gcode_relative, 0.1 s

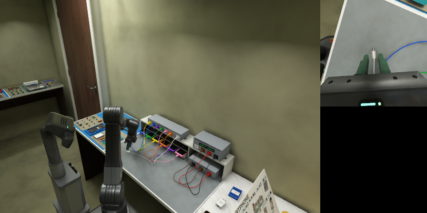R 415 325 53, -12 23 -97, 89 45 0, 24. Base. Camera -323 -737 1013, 65 63 -43, 70 -71 1

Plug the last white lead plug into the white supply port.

G91 G1 X0.3 Y-0.8 Z-2.8
